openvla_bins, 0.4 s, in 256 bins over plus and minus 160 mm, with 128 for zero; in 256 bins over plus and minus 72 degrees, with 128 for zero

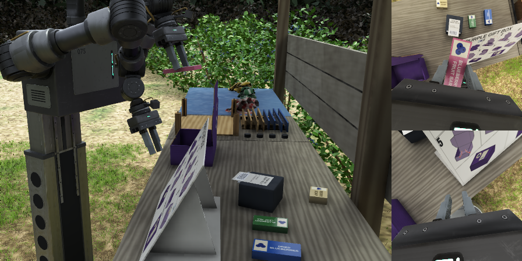R -132 61 1330, 36 93 2, -53 22 -82, 26. L -47 -206 1288, 35 94 3, -53 22 -82, 41. Base. Camera 562, 1 -96 -27

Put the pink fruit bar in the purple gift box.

128 128 128 128 128 128 60 128 128 128 128 128 128 90 117 127 154
